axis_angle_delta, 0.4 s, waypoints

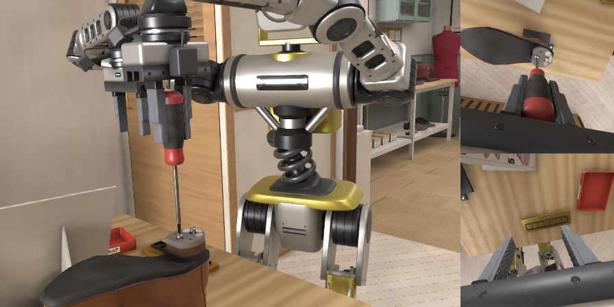R 330 -240 333, 0 0 -100, -32 -95 0, 66. L 543 -12 368, 0 0 -100, -94 35 0, 29. Base. Camera 1068 325 470, -88 -42 -21, -42 91 -4

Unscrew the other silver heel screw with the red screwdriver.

right position: -0.1 0.1 0.0
left position: -0.1 0.1 0.0; rotation: 0.00 0.00 -1.00 54.9; gripper: 0.0
base: 0.0 0.0 0.0
